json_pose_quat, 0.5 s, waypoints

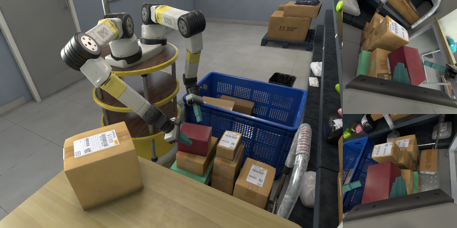R 546 -302 624, 47 42 -77, 36 -89 -27, 0. L 513 -103 619, 53 -61 -59, -26 -78 57, 0. Camera 894 -1003 1343, -43 70 -57, 86 50 -4
{"right": {"position": [0.546, -0.302, 0.624], "rotation": [0.185, -0.932, -0.137, -0.281], "gripper": 0.000}, "left": {"position": [0.513, -0.103, 0.619], "rotation": [0.332, 0.890, -0.031, 0.310], "gripper": 0.000}}

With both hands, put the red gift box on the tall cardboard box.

{"right": {"position": [0.540, -0.274, 0.592], "rotation": [0.184, -0.933, -0.132, -0.281]}, "left": {"position": [0.518, -0.131, 0.586], "rotation": [0.329, 0.893, -0.036, 0.306]}}
